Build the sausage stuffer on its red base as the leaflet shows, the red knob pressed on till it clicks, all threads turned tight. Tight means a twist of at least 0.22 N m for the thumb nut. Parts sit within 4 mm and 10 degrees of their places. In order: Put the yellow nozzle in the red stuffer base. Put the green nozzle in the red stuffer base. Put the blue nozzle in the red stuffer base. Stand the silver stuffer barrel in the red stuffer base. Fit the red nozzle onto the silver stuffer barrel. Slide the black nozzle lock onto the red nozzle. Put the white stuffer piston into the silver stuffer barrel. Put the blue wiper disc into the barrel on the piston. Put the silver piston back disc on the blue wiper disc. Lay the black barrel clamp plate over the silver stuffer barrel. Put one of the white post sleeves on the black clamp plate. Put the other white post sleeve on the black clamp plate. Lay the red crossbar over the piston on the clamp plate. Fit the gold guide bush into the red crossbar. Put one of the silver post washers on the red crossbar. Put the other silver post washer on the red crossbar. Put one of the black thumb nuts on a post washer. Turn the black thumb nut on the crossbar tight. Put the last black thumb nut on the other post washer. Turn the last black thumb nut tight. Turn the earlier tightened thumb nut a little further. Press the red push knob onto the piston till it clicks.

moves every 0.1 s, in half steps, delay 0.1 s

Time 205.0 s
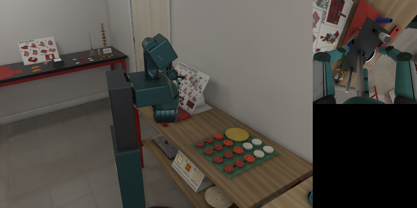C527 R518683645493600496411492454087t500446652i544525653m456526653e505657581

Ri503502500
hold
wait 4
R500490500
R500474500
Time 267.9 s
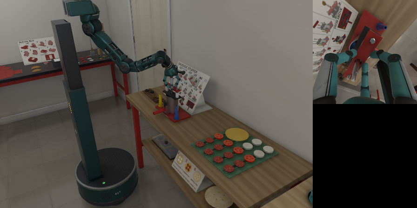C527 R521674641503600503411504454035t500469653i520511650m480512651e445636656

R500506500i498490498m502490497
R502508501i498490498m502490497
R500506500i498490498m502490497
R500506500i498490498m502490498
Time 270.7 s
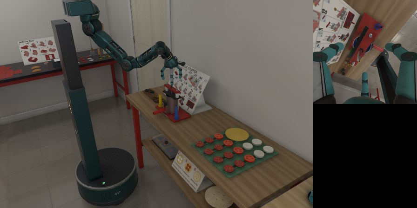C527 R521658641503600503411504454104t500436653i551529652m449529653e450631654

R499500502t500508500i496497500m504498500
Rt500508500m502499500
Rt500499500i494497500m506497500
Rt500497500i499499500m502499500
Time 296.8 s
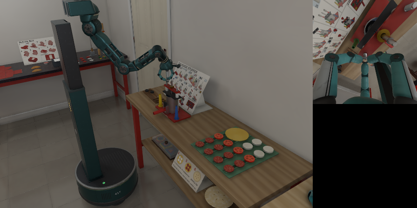C527 R513670662500600500418500442013t500485636i513507636m487507637e442642666

hold
hold
hold
Ri497497498
Rt500501499
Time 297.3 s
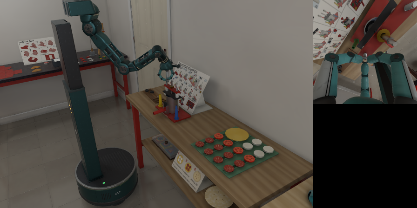C527 R513671662500600500418500443013t500485636i513507636m487507637e441642666

hold
hold
R499502502
R498506499502500501500m503497498
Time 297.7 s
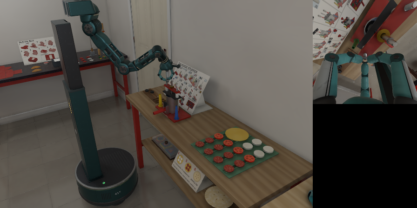C527 R513671662500600500418500443013t500485636i513507636m487507637e441642666

R498510499504500502500
R498510499i497497498m503497498
R500510500i497497498m503497498
R500512500i497497498m503497498
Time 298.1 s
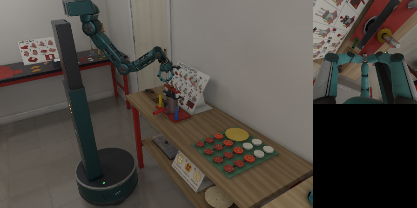C527 R513673662499600502418500443013t500485636i513507637m487507637e441643666

R500512500i497497498m503497498
R500510500i497497498m503497498
R500510500i497497498m503497498
R500510500i497497498m503497498
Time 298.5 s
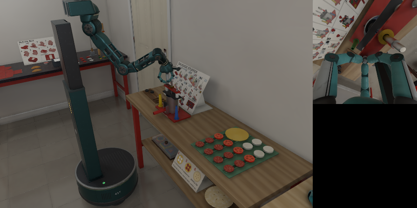C527 R513675662499600502418500443013t500485636i513507637m487507637e440643666

R500510500m503497498
R500512500m503497498
R500510500i497497497m503497498
Ri497497497m503497498
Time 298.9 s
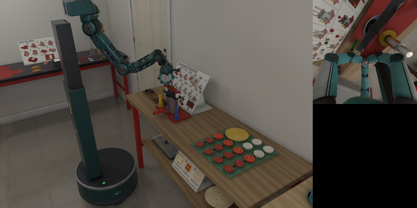C527 R513677662499600502418501443013t500485636i513507636m487507637e439644666

Ri497497498m503497498
Ri496497497m504497497
Rt500502499i496496497m504496497
R500500500i496496497m504496497
Ri496496497m504496497
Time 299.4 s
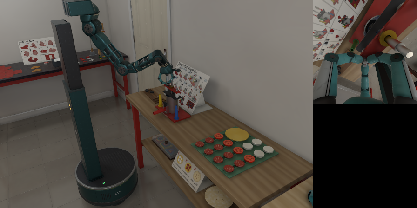C527 R513677662499600502418500443013t500485636i513507636m487507637e439644666

Ri496496497m504496497
Ri496496497m504496497
Rt500501499i497497498m503497498
Rt500501500i499499500m501499500
Rt500499500i501500500m499500500
Rt500498500i501501500m499501500
Rt500497500i502501500m498501500
Rt500497500i503502500m497502500
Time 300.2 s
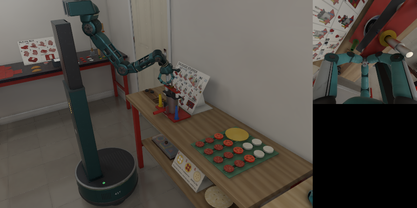C527 R513677662499600502418500443015t500483636i514508636m486508636e439644666

Rt500494500i507504500m493504500
Rt500490501i512507500m488507500
Rm491505500
Rt500495500m495503500
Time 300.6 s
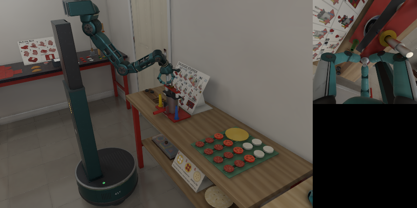C527 R513677662499600502418500443032t500475636i521512636m478512636e439644666

hold
Ri502501501
hold
Ri500500501
hold
Ri500500501
R500498500i500500501
R500484500i499500501
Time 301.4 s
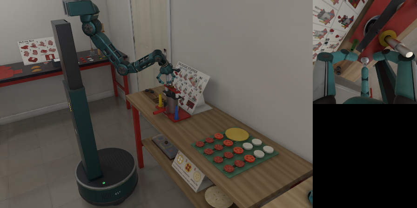C527 R513677662499600502418500443040t500472636i525515636m476514636e439643666

R500468504500498500500
R500450513500494500500
R498446529500488500500
R492468557500478500500
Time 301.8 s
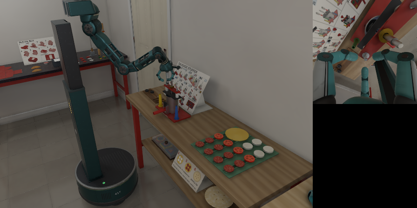C527 R513669663500600502420501440039t500472636i525514637m476514636e443641667

R487500584500468500500
R482530588500460500500
R479552582500454500500
R476566574500452500500
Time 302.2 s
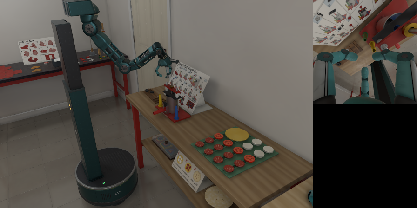C527 R509673683499600501442500419039t500472636i525514637m476514636e440644674

R475572568500450500500
R473574563501448498500
R472576560501448498500
R472576560502450501500
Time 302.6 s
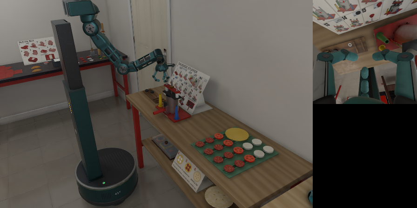C527 R505687696500600500473500404039t500472636i525514637m476514636e436647679

R473578558500452500500
R474576557501456498500
R476574553501462498500
R482566542500470500500
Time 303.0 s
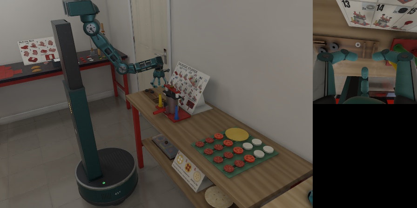C527 R499704708500600500508500400039t500472636i525514637m476514636e435647684

R487554529500478500500
R494540515501488498500
R497528505502494501500
R499516502
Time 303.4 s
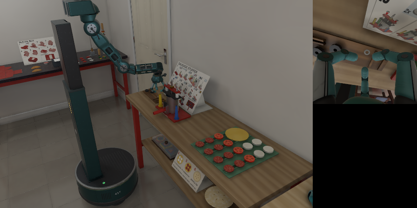C527 R496716714499600500523500403039t500472636i525514637m476514636e437646686

R502510501
hold
hold
hold
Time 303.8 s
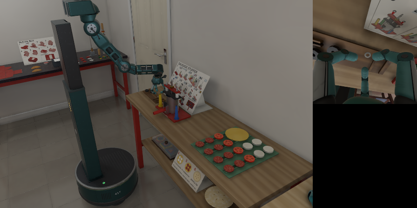C527 R497717714499600500523500403039t500472636i525514637m476514636e437646686

R498500499
hold
hold
R500502500
R501514498499500497500
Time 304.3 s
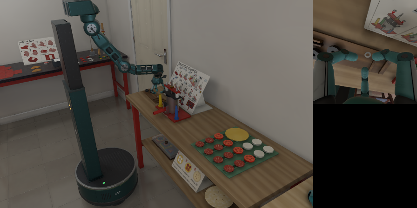C527 R496718714499600500523501403039t500472636i525514637m476514636e437646686

R502526496
R499532497
R501530498
R500522500
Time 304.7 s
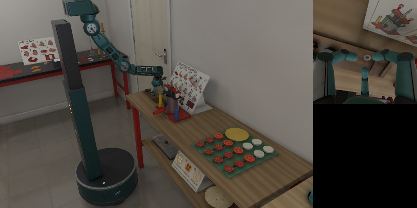C527 R496724714500600500523500403039t500472636i525514637m476514636e439645687

R500514500
hold
hold
Rt500502500i497499500m502499500
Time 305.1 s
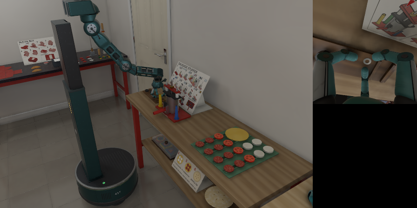C527 R497726714501600500523500403039t500472636i524514637m476514636e439644687

Rt500504500i496497500m504498500
R500502500t500504500
Rt500504500i496498500m504498500
Ri496498500m504498500
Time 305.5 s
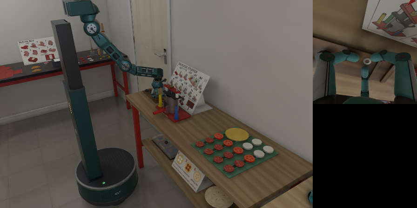C527 R497726714501600500523500403029t500477636i520511636m480512636e440644687

Rt500503500i496498500m504498500
Ri496498500m504498500
Rt500503500i496498500m504498500
Rt500503501i496498501m504498501
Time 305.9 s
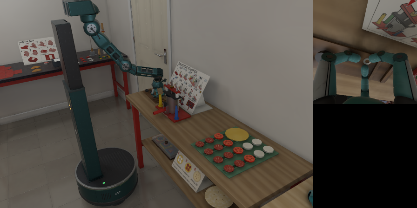C527 R497726714501600500523500403020t500480636i515509636m484509636e440644687

R500502500t500504501i496498501m504498501
Rt500504500i496498500m504498500
Rt500504500i496497500m504498500
Rt500504500i496497500m504498500
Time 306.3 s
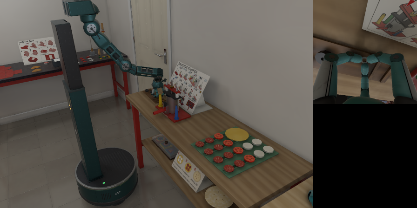C527 R497726714501600500523500403014t500483637i513507637m487507637e440644687

R500502500t500501499i497499498m502499498
Rt500503497i495497496m505497496
hold
hold
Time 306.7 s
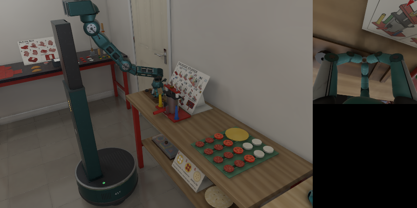C527 R497726714501600500523500403014t500483636i512507637m487507637e440644687

R498500499
hold
hold
hold
R500496500
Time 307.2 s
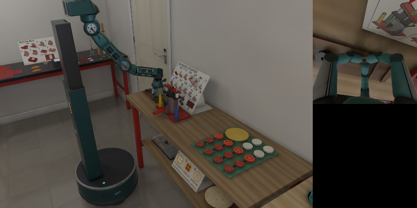C527 R496725713500600500523500403014t500484636i512507637m487507637e439644687

R502490501
R502476501
R501462498
R506446485
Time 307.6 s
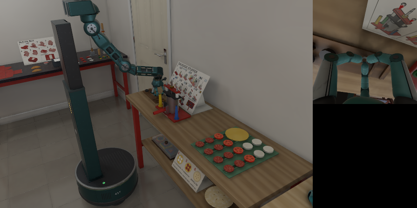C527 R497719713501600500523500403014t500484636i512507637m487507637e437646686

R514432469
R525424454
R529422445
R529422441499504502500
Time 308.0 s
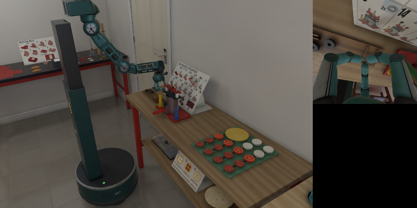C527 R501704704501600500523500403014t500484636i512507637m487507637e439645682

R529422441499508502500
R530422439499514502500
R529424438499522502500
R530424436500528500500
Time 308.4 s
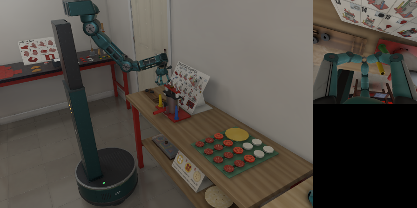C527 R508685689500600500509500400014t500484636i512507637m487507637e445641676

R529426434500532500500
R529428434500536500500
R530430432499538502500
R529432429497538501500
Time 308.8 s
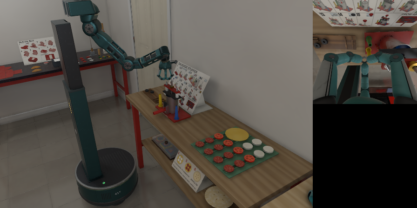C527 R514671676500600500485500401014t500484636i512507637m487507637e450636669

R531438426498538499500
R533444422500538500500
R531450417500536500500
R532464411498534499500
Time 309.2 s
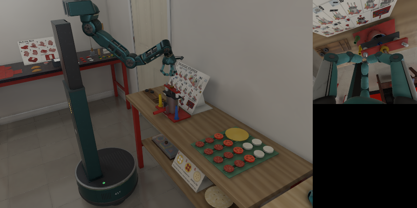C527 R521657656500600500455500411014t500484636i512507637m487507637e456627660

R534482407498532499500
R533506409500530500500
R529528416498524499500
R522546434498514499500
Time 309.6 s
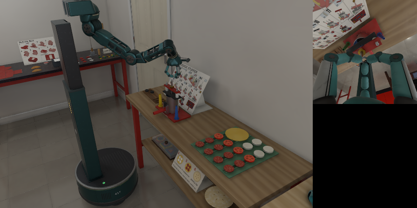C527 R527659638499600500439499421014t500484636i512507637m487507637e459619650

R513552455499508497500
R509546475
R505534491
R501522498
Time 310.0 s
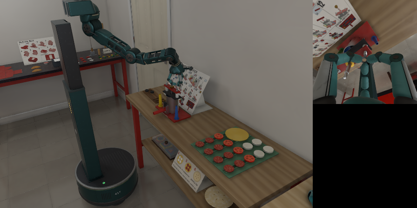C527 R529668631500600500436500423014t500484636i512507637m487507637e459616647

R499514502
hold
R500502500
hold
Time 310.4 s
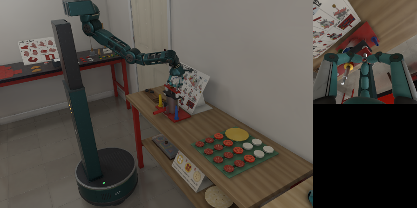C527 R529670631500600500436500423014t500484636i512507637m487507637e459617647

hold
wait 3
R497502501499500502500
R496506500
R496510500498500504500t500502499i495497496
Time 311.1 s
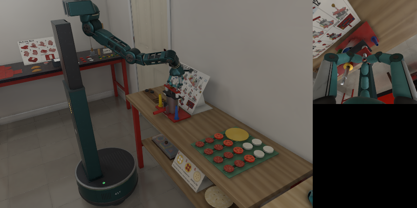C527 R529671631500600499436499423014t500484636i512507637m487507637e458617647

R498510499
R500510500
R500512500
R500512500
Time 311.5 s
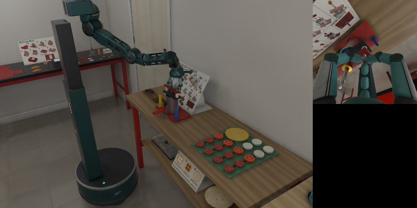C527 R529673631498600498436498423014t500483637i512507636m487507636e459617647

R500510500
R500510500
R499512502
R499512502
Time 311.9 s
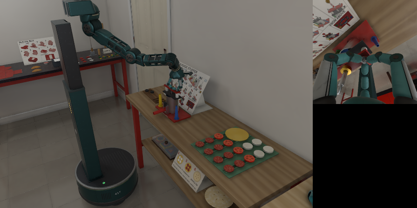C527 R529676631498600498436498423014t500483637i512507636m487507636e459617647

R500512500
R500510500
hold
R500504500
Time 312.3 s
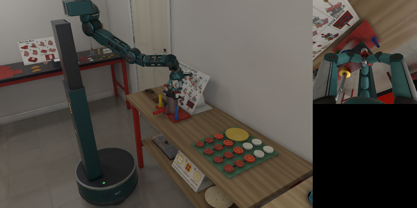C527 R529677631499600499436498423014t500483637i512507636m487507636e459617647

hold
hold
Rt500501499i498499498m502498498
Rt500500501i499500500m501500500
Rt500499500i501501500m499501500
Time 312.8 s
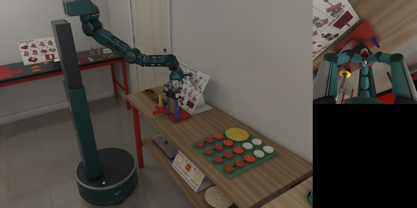C527 R529677631499600499436498423014t500483636i512507636m487507636e459617647

Rt500498500i502501500m498501500
Rt500497500i503502500m497502500
Rt500496500i503502500m497502500
Rt500493501i506504501m494504501
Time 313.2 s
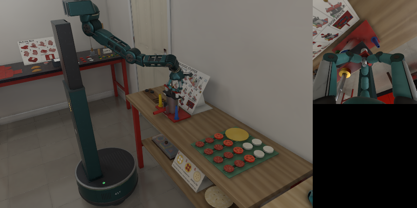C527 R529678631499600499436498423017t500482635i514508636m486508636e459617647

Ri507504501m493504501
Rt500495502
Rt500496502i505503501m495503501
Ri501501500
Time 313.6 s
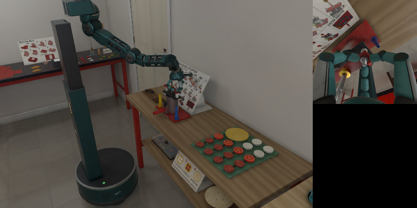C527 R529678631499600498436498423030t500477636i520512637m480511636e459617647

Rt500500501i499499499m499500500
Rt500503500i496498498m503498499
Rt500505498i495497497m505497497
R499494502t500504499m505497498
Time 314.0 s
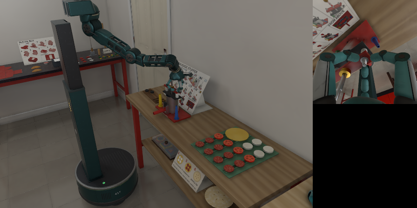C527 R529678631498600499436498423025t500479635i518510635m482510635e459617647

R500478500
R500466500t500501500
R500466500t500498501i502501502m498501502
R500476500m497502502
